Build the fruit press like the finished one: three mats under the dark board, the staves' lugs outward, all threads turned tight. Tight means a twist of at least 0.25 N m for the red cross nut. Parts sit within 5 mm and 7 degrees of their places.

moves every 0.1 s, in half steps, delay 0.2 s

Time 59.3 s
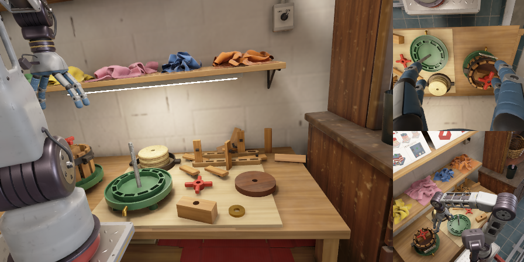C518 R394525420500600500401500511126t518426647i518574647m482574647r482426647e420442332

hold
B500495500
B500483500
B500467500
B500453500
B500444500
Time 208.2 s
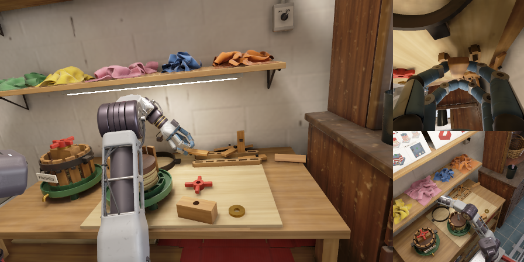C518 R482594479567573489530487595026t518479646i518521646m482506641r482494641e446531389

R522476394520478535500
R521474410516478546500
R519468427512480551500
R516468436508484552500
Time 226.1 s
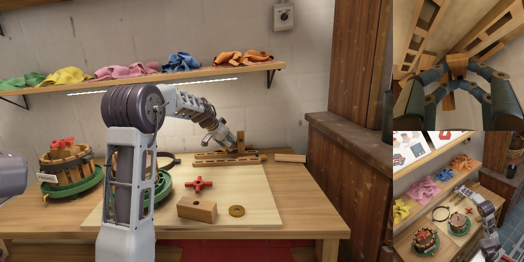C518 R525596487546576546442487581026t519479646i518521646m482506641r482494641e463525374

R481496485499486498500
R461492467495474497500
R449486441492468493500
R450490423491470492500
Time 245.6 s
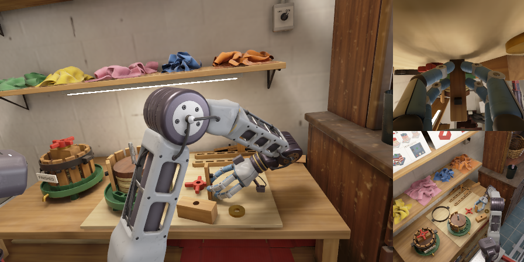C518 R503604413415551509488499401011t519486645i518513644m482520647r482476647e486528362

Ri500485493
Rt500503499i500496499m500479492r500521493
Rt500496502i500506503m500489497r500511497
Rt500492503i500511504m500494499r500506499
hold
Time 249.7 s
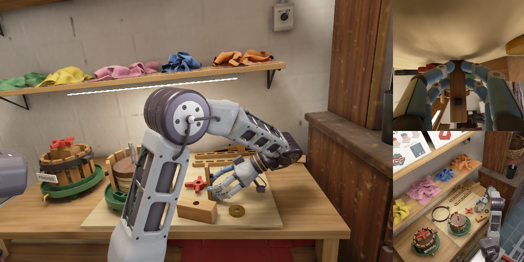C518 R503604413415551509488499401010t519487645i518512645m482520647r482476647e486528363

Rt500507496i500489494
Rt500500501i500499500m500482493r500518494
Rt500493503i500509504m500492498r500508498
Rt500492503i500511504m500494498r500506498
Rt500496501i500506502m500491497r500510497
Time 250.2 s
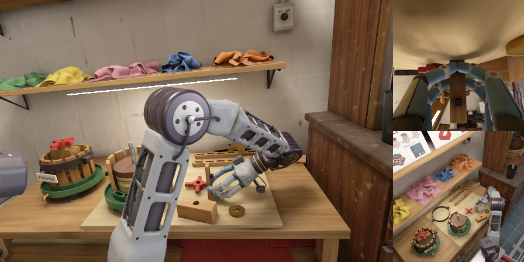C518 R503604413415551509488499401000t519491643i518506642m482519647r482476647e486528363

Rt500506497i500492496m500480492r500520493
Rt500514493i500480490m500472487r500529488
Rt500512494i500482491
Rt500507497i500489495r500528489
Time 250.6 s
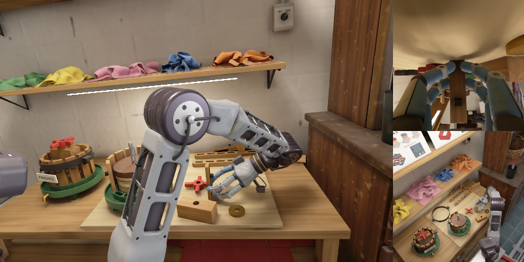C518 R503604413415551509488499401000t519492642i518505641m482519646r482477646e486528363

Rt500500501i500499500m500482493r500518494
Rt500493503i500509504m500492498r500508498
Rt500492503i500511504m500494498r500506499
Rt500496501i500506502m500490497r500509498
Rt500506498i500492497m500480493r500520494
Rt500514493i500481490m500471487r500529488
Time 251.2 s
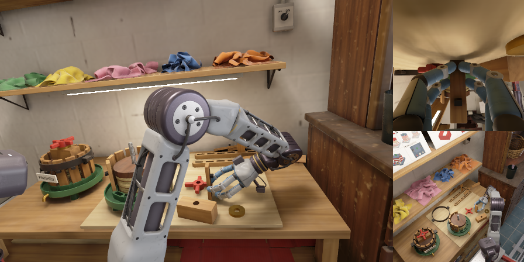C518 R503604413415551509488499401010t519486645i518512644m482520647r482476647e486528363

Rt500513494i500482491
Rt500506497i500491496m500474489r500526490
Rt500499501i500501501m500484494r500516495
Rt500492504i500511505m500494499r500506499
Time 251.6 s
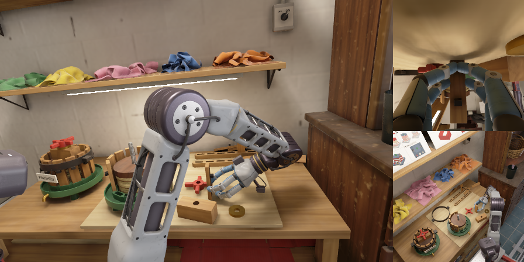C518 R503604413415551509488499401000t519493642i518504641m482519647r482477646e486528363

Rt500492503m500494498
Rt500497501i500504502m500489497r500511497
Rt500508497i500490495m500479492r500521493
Rt500515493i500480490m500471487r500529488
Rm500472487
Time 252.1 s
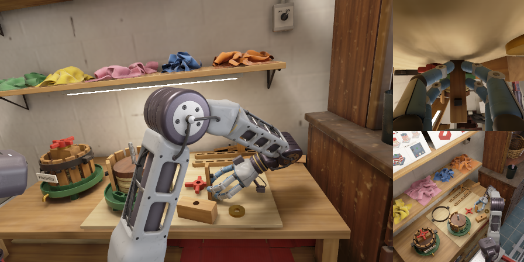C518 R503604413415551509488499401010t519486645i518512645m482520647r482476647e486528363

Rt500505497i500492496m500475489r500525490
Rt500498501i500502501m500485495r500515495
Rt500492503i500511504m500494498r500506498
hold
Rt500497501i500504502m500489497r500511497
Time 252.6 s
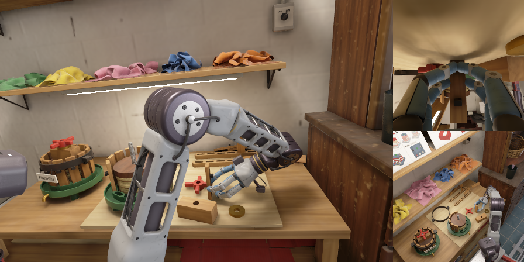C518 R503604413415551509488499401000t519491643i518505642m482519647r482477647e486528363

Rt500508497i500489496m500479492r500521493
Rt500514493i500480490m500471487r500529488
Rt500512494m500472487
Rt500503499i500494497m500478491r500523492
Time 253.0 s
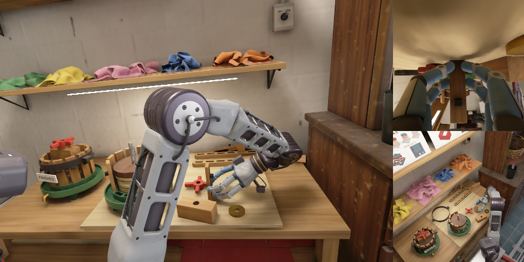C518 R503604413415551509488499401000t519491643i518507643m482519647r482477646e486528363

Rt500489503i500511503m500494497r500508497
Rt500478504i500525506m500508500r500496500
Rt500478503i500526505m500511499r500493500
Rt500486502m500511500r500492500
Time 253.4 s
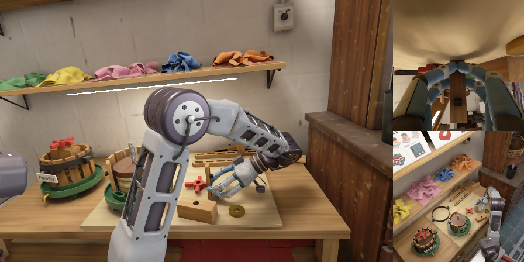C518 R503604413415551509488499401013t519483645i518512644m482521646r482476646e486528363

Rm500507500r500495500
Ri500503500m500502500r500498500
hold
R514492499t500501500i500499500r500501500
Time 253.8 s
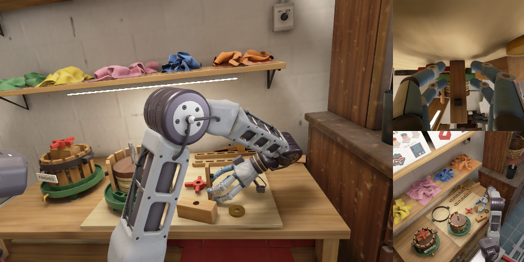C518 R503604413415551509488499401045t519469647i518530646m482531646r482469646e486528363

R533480497
R546474494
R545474496
R530482497
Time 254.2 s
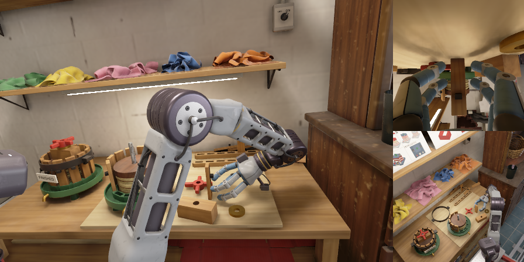C518 R508601412415551510488499401044t519470647i518530646m482531646r482470646e489529363

hold
hold
hold
R498482497510490490500t500503500i500498500m500498500r500502500
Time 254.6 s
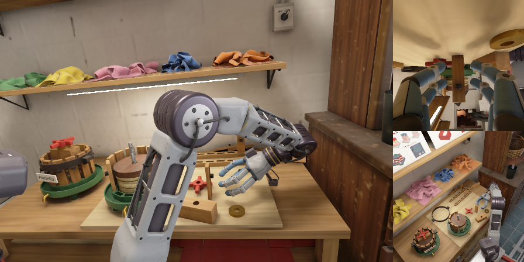C518 R512599412415551509488499401044t519470647i518530646m482531646r482470646e491530363

R497464492522480480500t500505500i500495500m500494500r500505500
R497450490534470469500t500505500m500496500
R500448490539462462500t500505500i500496500m500496500r500504500
R499444493540456456500t500505500i500496500m500496500r500504500
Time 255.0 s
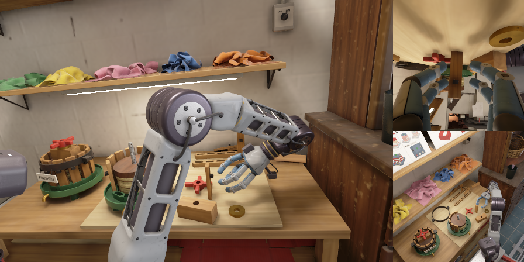C518 R512593410421560507501513401036t519474647i518526646m482527646r482474646e485527360

R494446495540452456500i500496500m500496500r500504500
R488448497538450458500t500501500i500499500m500499500r500501500
R480450500535448457500t500507498i500491498m500491498r500509498
R474454502530446457500t499500500i500499500m500500501r500501500
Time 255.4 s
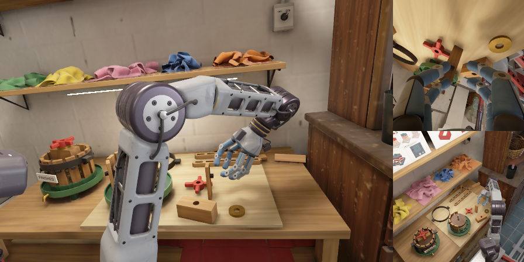C518 R511583409440580504539533414027t519479647i518522646m482523646r482478646e472522354

R467462506527444456500t500502500i500497500m500497500r500503500
R462472504522444457500t500497501i500503501m500502501r500497501
R460480504518444458500r500498501
R460490501512444457500
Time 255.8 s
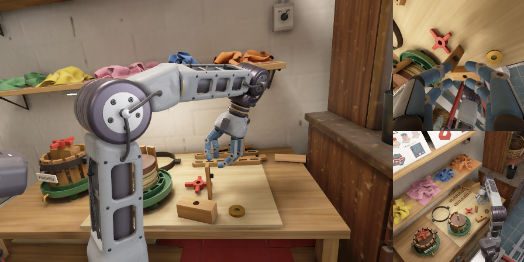C518 R506575409466594502578529444023t518481646i518519646m482520646r482480646e457519346

R459498499508446458500t500499500
R466506499503454465500
R476510498499466473500
R487510500499482486500
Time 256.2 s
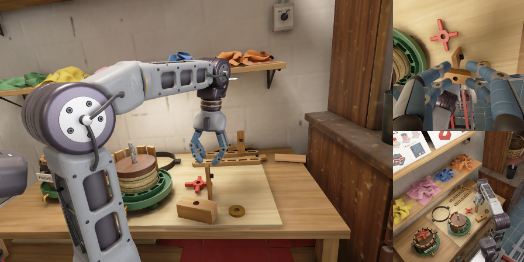C518 R499575409494600501598506479026t518479647i518521646m482521646r482479647e446519335

hold
hold
R500500500500500500500
R502502499
R503516498500502500500
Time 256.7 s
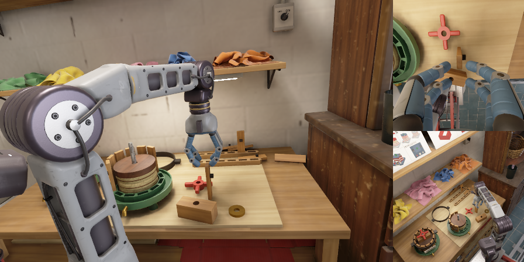C518 R497576409500600500599500487026t518479646i518521646m482521646r482479647e444519332

R503530498
R502536499
R502530499
R502518499
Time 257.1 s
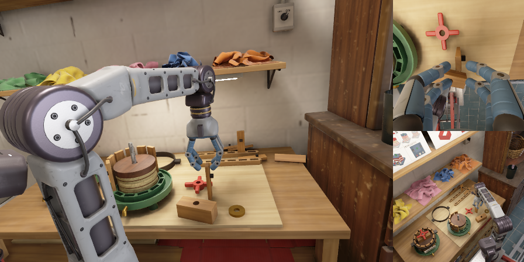C518 R498581409500600500599500486026t518479646i518521646m482521646r482479647e444519332

R500508500
hold
hold
Rt500501500i500499500m500499500r500502500
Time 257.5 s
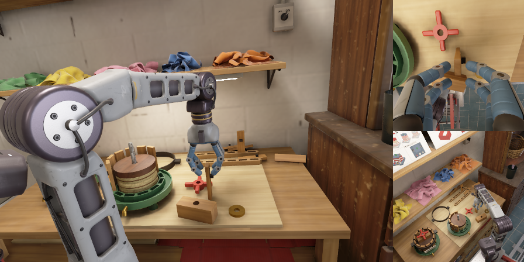C518 R498583409500600500599500486026t518479646i518521646m482521646r482479647e444519332

Rt500505500i500496500m500495500r500505500
Rr500505500
Rt500505500i500496500m500495500r500505500
Rt500505500i500496500m500495500r500505500
Rt500505500i500496500m500495500r500505500
Rt500505500i500496500m500495500r500505500
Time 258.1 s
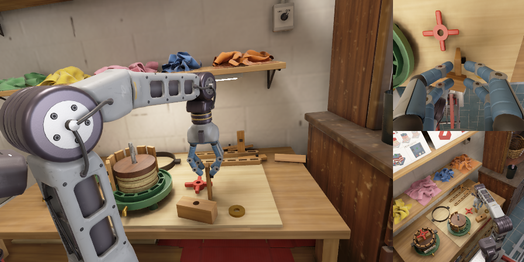C518 R498583409500600500599500486017t518485646i518517646m482516646r482484647e444519332

Rt500505500i500496500m500495500r500506500
Rt500499500i500501500m500495500r500506500
Rt500499500m500495500r500506500
Rm500495500r500505500
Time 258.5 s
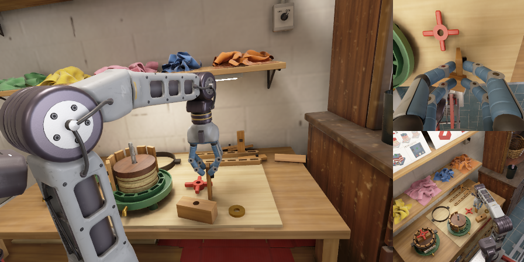C518 R498583409500600500599500486009t518489647i518515647m482510647r482490647e444519332

Rt500505498i500494498m500496498r500504497
Rt500511496i500485495m500488494r500513493
Rt500516493i500477490m500480489r500520488
Rt500516492i500477489m500479488r500522488
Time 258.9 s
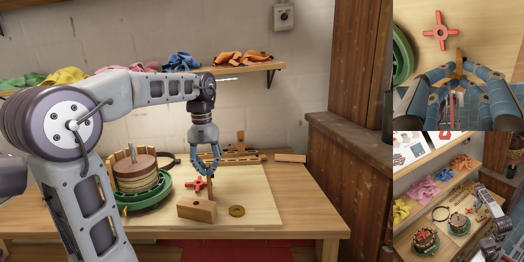C518 R498583409500600500599500486008t518490646i518514646m482506646r482494646e444519332

Ri500477489
R500496500
R500480500
R498460501
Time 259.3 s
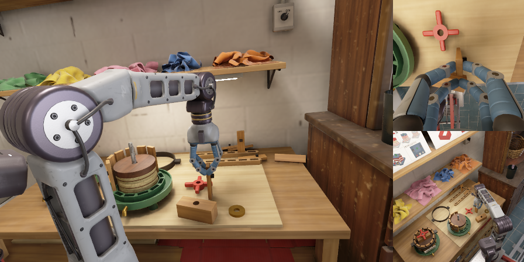C518 R498583409500600500599500486006t518491646i518513646m482506646r482495646e444519332

R494444505500498500500
R484436515500490500500
R457446539500474500500
R430462563500460500500
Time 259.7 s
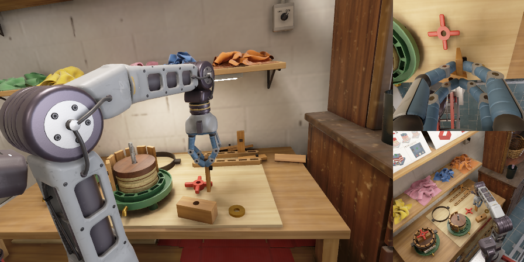C518 R497573410500600500599500489006t518491646i518513646m482506646r482495646e444519332

R413474578500450500500
R411480577501448502500
R405488569500450503500
R403492555501456502500
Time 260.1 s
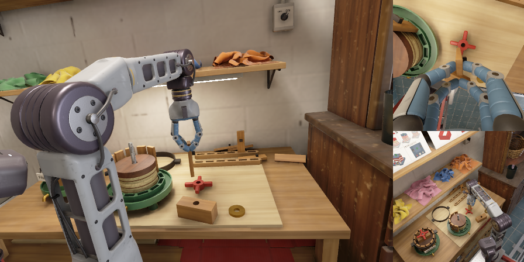C518 R481567424501600500598499521006t518491646i518513646m482506646r482495646e448519337

R413500525500472500500
R432506497501488502500
R463508488
R487504493
